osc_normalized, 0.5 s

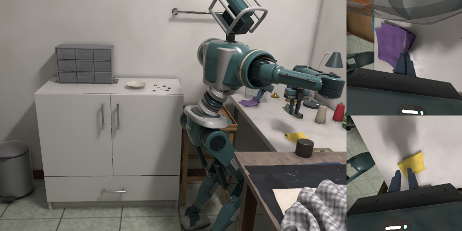R 303 -220 891, 0 -1 -100, 95 -30 0, 19. L 453 274 798, -35 11 -93, 90 -25 -37, 3. Base. Camera -842 -1400 1416, 36 87 -35, 93 -37 4

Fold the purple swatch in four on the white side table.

[0.000, 0.000, 0.000, 0.000, 0.000, 0.000, 0.66, 0.296, -0.092, -0.026, 0.000, 0.000, 0.000, 0.93, 0.000, 0.000, 0.000]
